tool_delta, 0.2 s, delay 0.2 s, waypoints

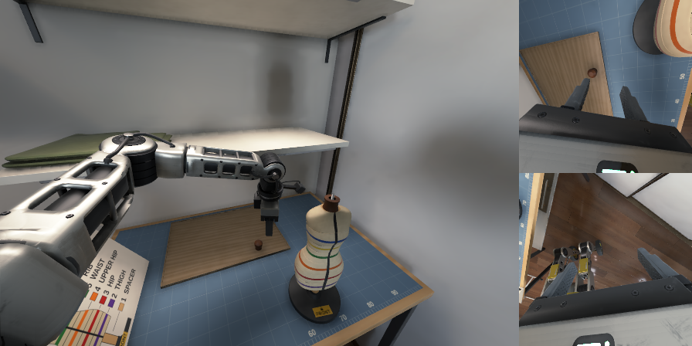R 414 245 -32, 0 100 0, 88 0 -47, 110. L 31 368 435, 1 99 17, -6 17 -98, 56. Base. Head 28 24. Camera 1305, 0 41 91, 100 0 0

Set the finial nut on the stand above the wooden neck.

R500500500 L475464581487497513500 B501500500 E500501
